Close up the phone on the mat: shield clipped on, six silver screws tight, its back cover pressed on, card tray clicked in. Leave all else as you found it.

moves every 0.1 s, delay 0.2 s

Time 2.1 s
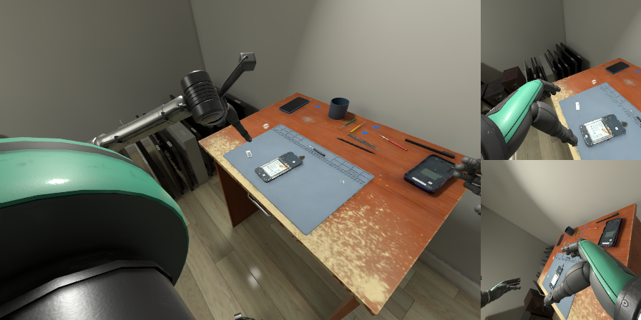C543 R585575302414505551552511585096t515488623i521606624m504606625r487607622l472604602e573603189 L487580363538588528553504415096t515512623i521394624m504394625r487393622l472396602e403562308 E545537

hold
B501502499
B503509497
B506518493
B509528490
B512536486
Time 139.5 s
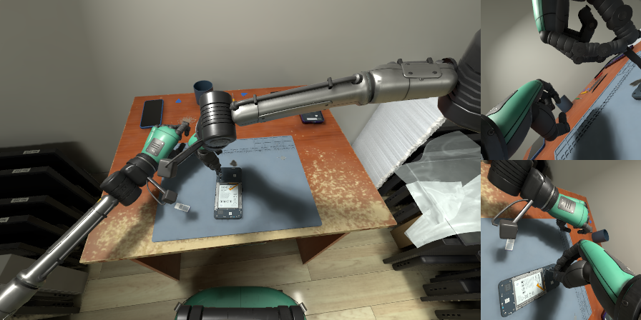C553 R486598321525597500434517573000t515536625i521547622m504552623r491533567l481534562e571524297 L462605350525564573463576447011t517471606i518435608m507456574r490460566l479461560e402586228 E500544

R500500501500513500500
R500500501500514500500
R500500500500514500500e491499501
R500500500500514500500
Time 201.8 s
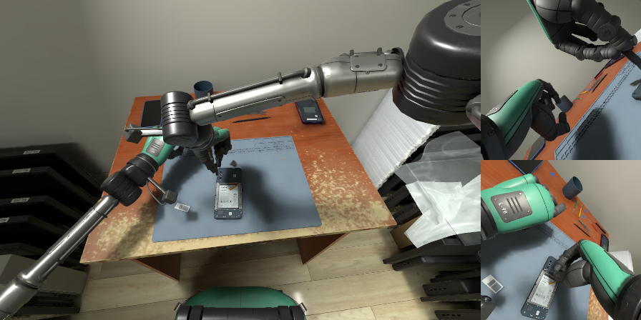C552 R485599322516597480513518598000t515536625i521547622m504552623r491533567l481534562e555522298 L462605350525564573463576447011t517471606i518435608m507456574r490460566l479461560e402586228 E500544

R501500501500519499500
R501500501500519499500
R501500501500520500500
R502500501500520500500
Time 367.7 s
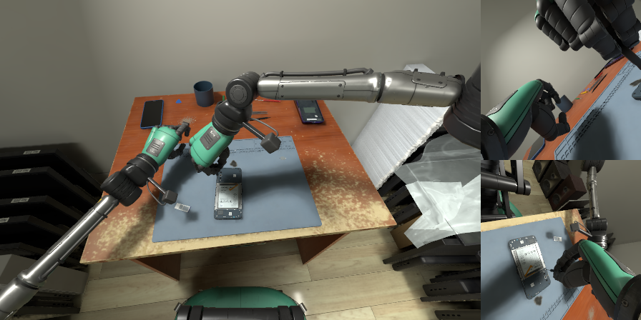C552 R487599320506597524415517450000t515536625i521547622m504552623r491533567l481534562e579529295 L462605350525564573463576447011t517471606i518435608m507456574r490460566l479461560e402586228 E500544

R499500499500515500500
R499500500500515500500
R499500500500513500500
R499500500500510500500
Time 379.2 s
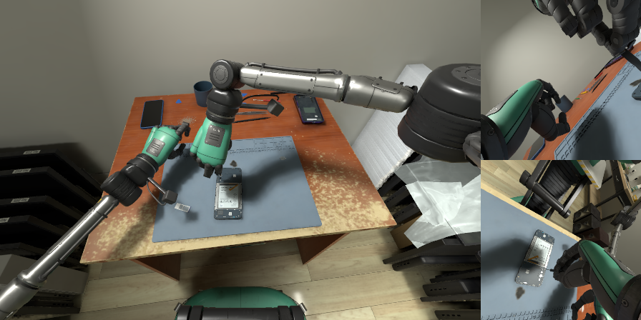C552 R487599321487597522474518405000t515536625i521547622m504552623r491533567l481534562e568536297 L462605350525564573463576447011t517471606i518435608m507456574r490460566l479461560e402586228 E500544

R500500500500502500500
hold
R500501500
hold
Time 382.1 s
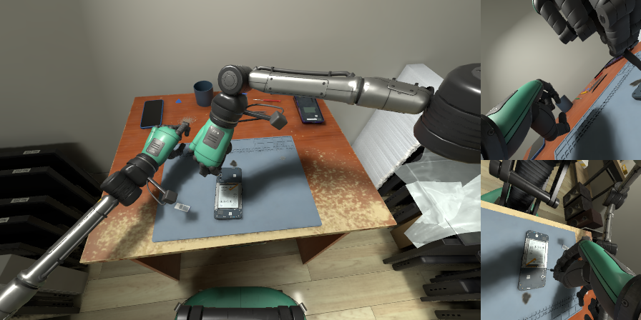C552 R487599321494597525446517418000t515536625i521547622m504551623r491533567l481534562e574535296 L462605350525564573463576447011t517471606i518435608m507456574r490460566l479461560e402586228 E500544

R499500499500515500500
R499500500500515500500
R499500499500515500500
R499500499499515500500
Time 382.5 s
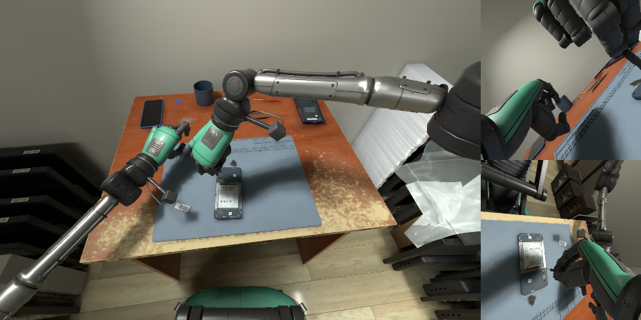C552 R487599320499597525430518431000t515536625i521547622m504552623r491533567l481534562e577534295 L462605350525564573463576447011t517471606i518435608m507456574r490460566l479461560e402586228 E500544

R499500499500515500500
R499500500500515500500
R499500500500515500500e504492499
R499500500500515500500
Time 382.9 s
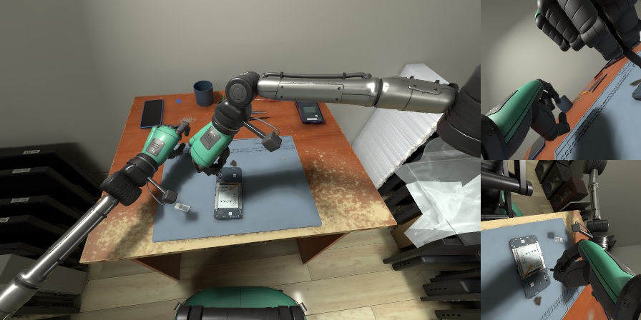C552 R487599320505597525417518448000t515536625i521547622m504552623r491533567l481534562e579532295 L462605350525564573463576447011t517471606i518435608m507456574r490460566l479461560e402586228 E500544

R499500500500513500500
R499500499500510501500
R500500500
hold
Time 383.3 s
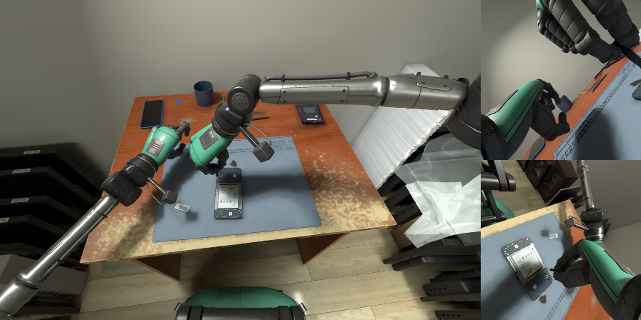C552 R486599320509597523408517464000t515536625i521547622m504552623r491533567l481534562e580530295 L462605350525564573463576447011t517471606i518435608m507456574r490460566l479461560e402586228 E500544

hold
hold
R500498500500501499500
R500497500
R500497500500498500500
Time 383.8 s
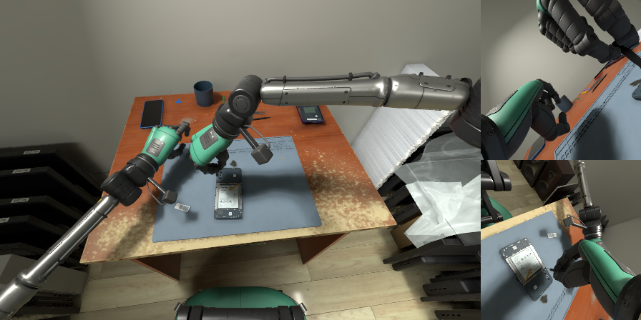C552 R487599320509597523408517465000t515536625i521547622m504552623r491533567l481534562e580530294 L462605350525564573463576447011t517471606i518435608m507456574r490460566l479461560e402586228 E500544

R500497500500492500500
R501498500500484500500
R501499500500476500500
R502500501500466500500e489509503
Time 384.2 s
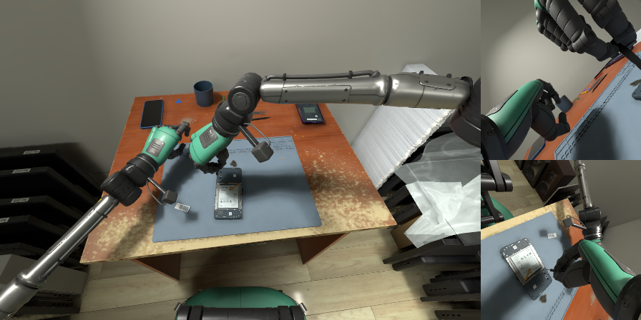C552 R487598320507597524412517456000t515536625i521547622m504552623r491533567l481534562e580531295 L462605350525564573463576447011t517471606i518435608m507456574r490460566l479461560e402586228 E500544

R502499501500458500500
R503500501500455500500
R502500502500455500500e474505505
R502500502500461500500
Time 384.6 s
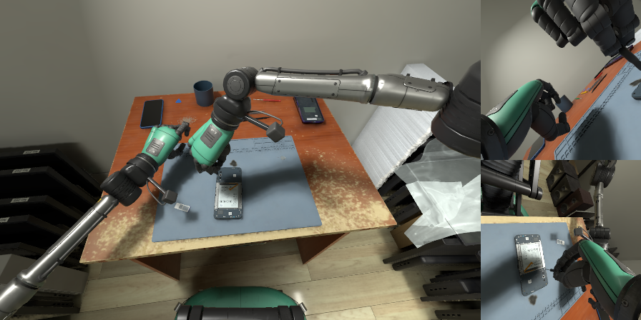C552 R487598321494597524447517417000t515536625i521547622m504552623r491533567l481534562e574535296 L462605350525564573463576446011t517471606i518435608m507456574r490460566l479461560e402586228 E500544

R501499502500469500500
hold
R500501500500498500500
R500501499501506500500
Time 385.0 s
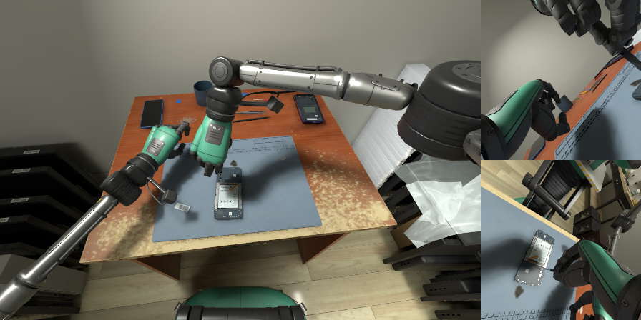C552 R487598321484597519485517403000t515536625i521547622m504552623r491533567l481534562e566535297 L462605350525564573463576447011t517471606i518435608m507456574r490460566l479461560e402586228 E500544

R500501499501508500500
R500501499500507500500
R500501500500506500500
hold
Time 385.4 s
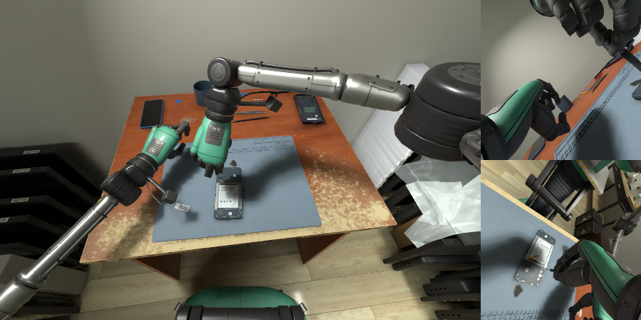C553 R487598321486597521478518404000t515536625i521547622m504552623r491533567l481534562e568536297 L462605350525564573463576447011t517471606i518435608m507456574r490460566l479461560e402586228 E500544

R500500500500502500500
hold
hold
hold
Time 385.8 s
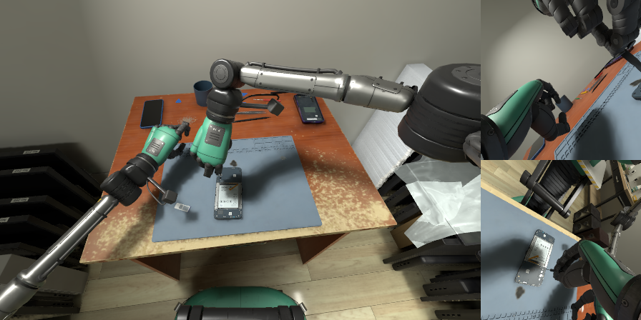C553 R487599321487597521474517405000t515536625i521547622m504552623r491533567l481534562e568536297 L462605350525564573463576447011t517471606i518435608m507456574r490460566l479461560e402586228 E500544

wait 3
R500499500
R500499499500501500500
R500499499500502500500e501496500
R500500500500503500500
R500500500
hold
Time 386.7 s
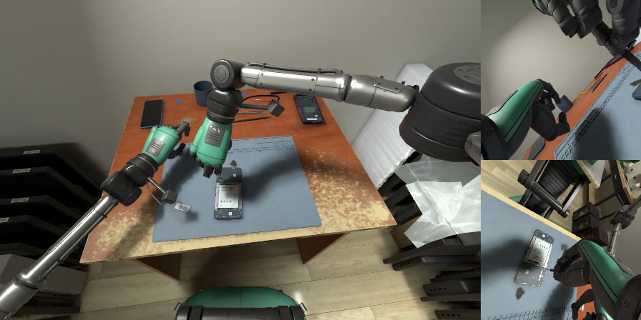C552 R487599321487597522472517406000t515536625i521547622m504552623r491533567l481534562e569535297 L462605350525564573463576447011t517471606i518435608m507456574r490460566l479461560e402586228 E500544

R500500500
hold
R500500500
hold
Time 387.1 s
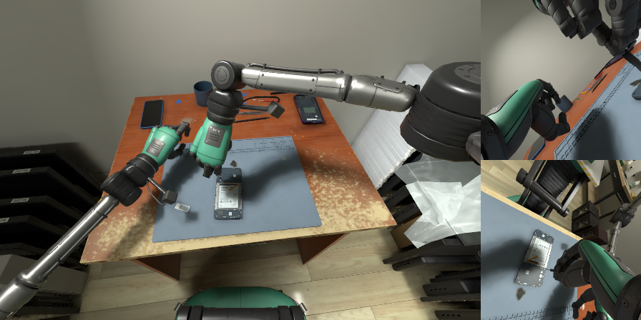C552 R487599321487597522471517406000t515536625i521547622m504552623r491533567l481534562e569535297 L462605350525564573463576447011t517471606i518435608m507456574r490460566l479461560e402586228 E500544

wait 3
R500501500
hold
R501501500500501500500
R501500499500504500500
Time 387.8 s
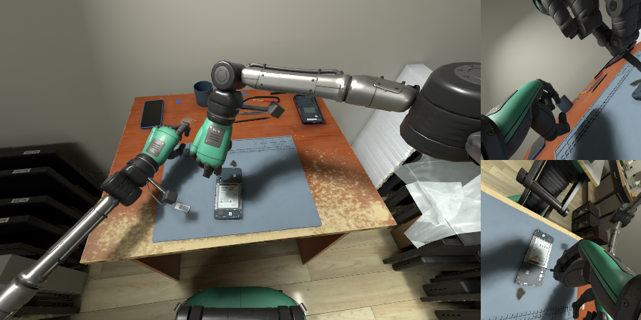C552 R487599321487597522471517406000t515536625i521547622m504552623r491533567l481534562e569536297 L462605350525564573463576447011t517471606i518435608m507456574r490460566l479461560e402586228 E500544

R500500499500507500500
R499500499500511500500
R499500500500514500500
R499500499500515500500
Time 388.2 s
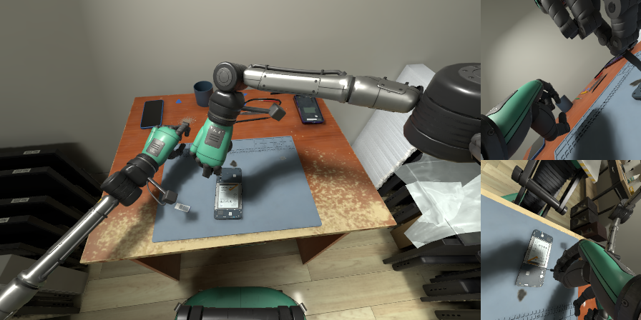C552 R487599321489597523463517409000t515536625i521547622m504552623r491533567l481534562e570536297 L462605350525564573463576447011t517471606i518435608m507456574r490460566l479461560e402586228 E500544

R500501499500515500500
R499501499500515500500e508496499
R499500500500515500500
R499500500500515500500
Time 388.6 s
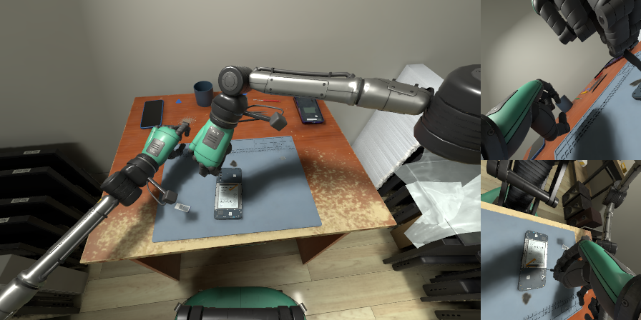C552 R487599321494597525444517419000t515536625i521547622m504551623r491533567l481534562e574535296 L462605350525564573463576447011t517471606i518435608m507456574r490460566l479461560e402586228 E500544

R499500499500515500500
R499500499500515500500
R500500499500515500500
R499500499500515500500
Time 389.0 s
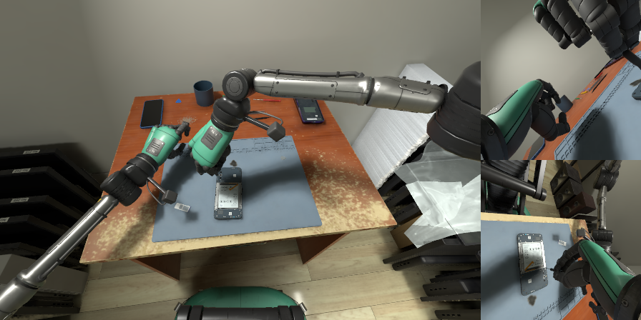C553 R487599320501597525427518434000t515536625i521547622m504552623r491533567l481534562e577534295 L462605350525564573463576447011t517471606i518435608m507456574r490460566l479461560e402586228 E500544

R499500500500515500500e505493499
R499500500500515500500
R499500500500515501500
R499500500500513501500
